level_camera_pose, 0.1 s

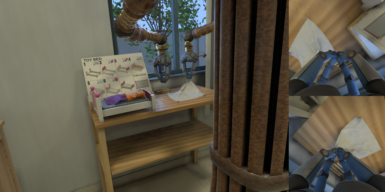R 314 263 1438, 0 100 0, -88 0 -47, 1, tips 0 -7 180, 9 1 183, 0 13 182, -12 -1 179. L 114 265 1365, 0 100 0, -92 0 -40, 7, tips 0 11 179, 12 -2 180, 0 -15 177, -12 -1 180. Base. Camera 1144, -2 26 97, 100 8 0
R578566610500600500412500453001t500500500i500500500m500500500r500500500 L529566591500600500408500460007t500500500i500500500m500500500r500500500 B500500500

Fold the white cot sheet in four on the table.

R578566610500600500412500453000t500524484i461498474m501463474r531502479 L530568592500600500410500456041t500519500i521500500m500483501r481500500
